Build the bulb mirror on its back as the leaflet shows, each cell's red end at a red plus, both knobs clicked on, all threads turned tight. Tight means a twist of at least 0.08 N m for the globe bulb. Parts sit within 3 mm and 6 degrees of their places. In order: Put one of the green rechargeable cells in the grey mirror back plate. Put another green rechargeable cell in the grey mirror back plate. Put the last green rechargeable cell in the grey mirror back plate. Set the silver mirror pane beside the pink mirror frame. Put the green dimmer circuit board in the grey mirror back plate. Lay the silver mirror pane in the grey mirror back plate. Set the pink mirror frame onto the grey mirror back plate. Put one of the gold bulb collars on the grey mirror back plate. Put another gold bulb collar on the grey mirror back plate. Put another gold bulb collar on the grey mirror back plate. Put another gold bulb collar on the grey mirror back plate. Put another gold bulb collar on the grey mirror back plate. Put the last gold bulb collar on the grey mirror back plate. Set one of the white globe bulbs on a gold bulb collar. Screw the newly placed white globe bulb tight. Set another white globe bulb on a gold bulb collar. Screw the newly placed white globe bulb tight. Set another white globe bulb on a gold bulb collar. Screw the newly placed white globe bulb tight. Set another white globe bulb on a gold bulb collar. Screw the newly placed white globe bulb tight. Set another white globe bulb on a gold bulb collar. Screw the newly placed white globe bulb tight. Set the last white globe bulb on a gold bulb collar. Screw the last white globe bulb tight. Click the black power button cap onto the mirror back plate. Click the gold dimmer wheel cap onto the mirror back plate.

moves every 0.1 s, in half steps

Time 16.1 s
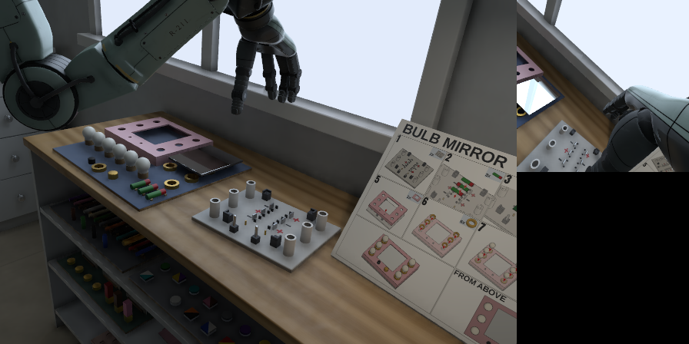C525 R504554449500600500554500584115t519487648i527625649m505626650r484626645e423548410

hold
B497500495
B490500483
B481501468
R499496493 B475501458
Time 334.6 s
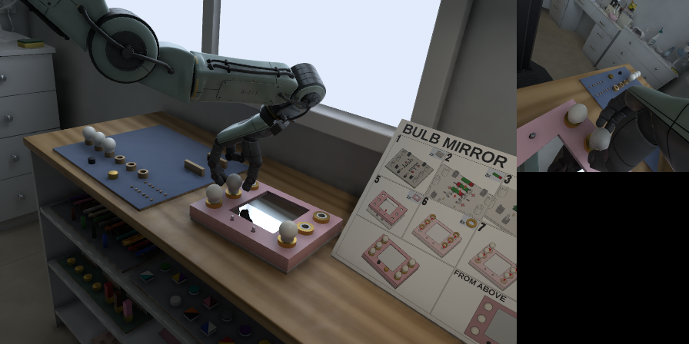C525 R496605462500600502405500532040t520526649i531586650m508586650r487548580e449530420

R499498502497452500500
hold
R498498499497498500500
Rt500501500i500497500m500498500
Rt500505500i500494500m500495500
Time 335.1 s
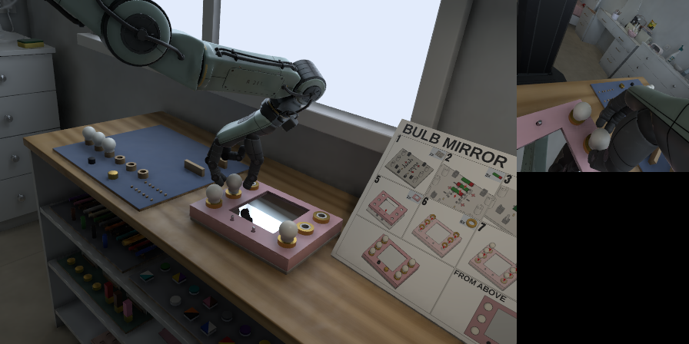C525 R495605462500600500402500518039t520527649i531585650m508585650r487548580e452524425

Ri500494500
Rt500504500i500494500m500495500
Rt500499500i500494500m500495500
Ri500494500m500495500
Ri500499499m500495500
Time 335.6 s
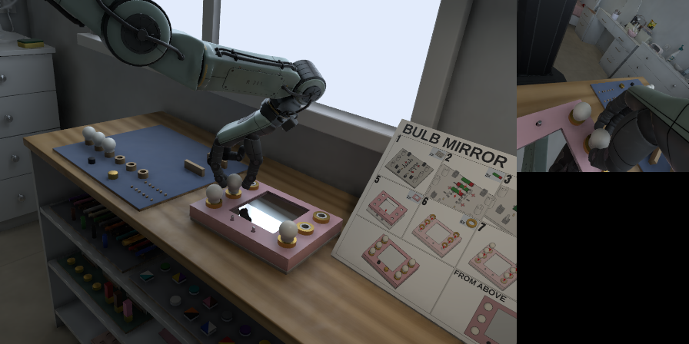C525 R495605462500600500402500519029t520529649i531577651m508577650r487548580e452524425

Rt500504500i500497499m500499500
Rt501510498i499495498m499498498r500500498
Rt501511498i499493499m499497498r500500496
hold
Ri499493498m500495498r500500496
Rm500495499r500500497
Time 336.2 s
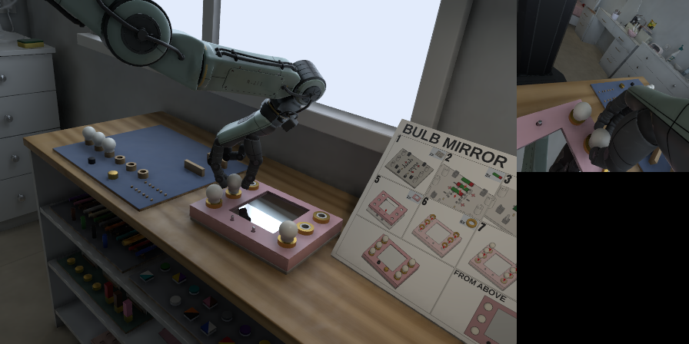C525 R495605462500600500402500519027t520531649i531576650m508577649r487548575e452524425

Rm500496499r500500497
Rt500510498r500501497
R500498500500506500500
R500500500500536500500r500501497
R500500500500568500500
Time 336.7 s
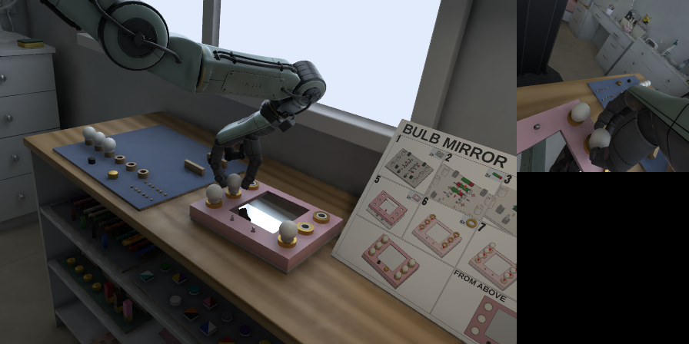C525 R495605462500600500405500531026t519531648i531576650m508576650r487550571e451527423

R500498500500580500500t501510498m500496498r500501497
R501500498501582498500t502512497i499492498m500495498
R500500500503584500500t503514497m500494498r500501498
R500498500503584500500i498491498r500501499
R498498499500586500500
